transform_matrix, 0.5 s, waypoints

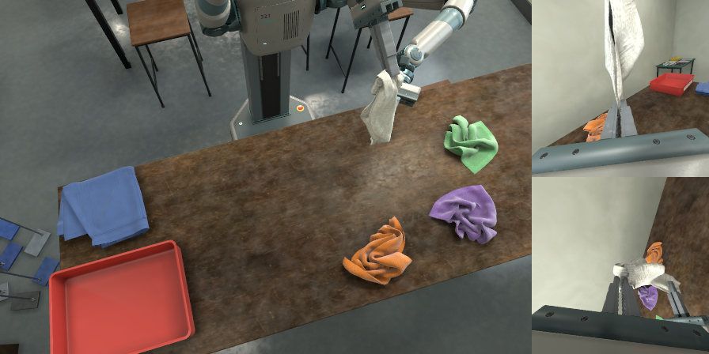R 695 97 607, 81 10 -57, -57 -7 -82, 7. L 702 146 334, 75 -63 -20, -64 -77 1, 5. Base. Camera 1141 -300 1238, -40 7 -91, 27 96 -4
right matrix: 0.126 -0.570 0.812 0.695 -0.992 -0.071 0.104 0.097 -0.002 -0.818 -0.575 0.607; gripper: 0.007
left matrix: 0.154 -0.640 0.752 0.702 -0.122 -0.768 -0.629 0.146 0.980 0.005 -0.197 0.334; gripper: 0.005
base: 0.000 0.000 0.000

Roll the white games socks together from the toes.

right matrix: 0.303 -0.527 0.794 0.646 -0.953 -0.156 0.260 0.049 -0.013 -0.835 -0.549 0.562
left matrix: 0.481 -0.451 0.751 0.702 0.323 -0.705 -0.631 0.146 0.815 0.546 -0.193 0.334; gripper: 0.000
